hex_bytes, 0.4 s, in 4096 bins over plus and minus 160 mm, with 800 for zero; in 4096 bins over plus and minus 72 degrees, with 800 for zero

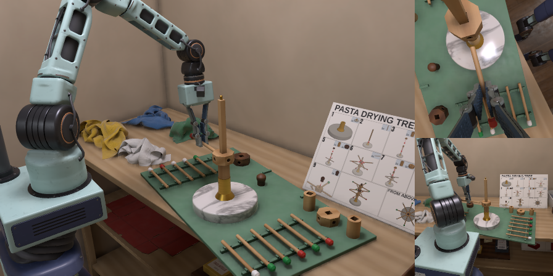R -43 513 1238, 7 99 -12, -88 0 -48, 8. Base. Camera 700, -2 38 93, 100 5 0

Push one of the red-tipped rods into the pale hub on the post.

8FE7FB8138028007F2FFF800800800
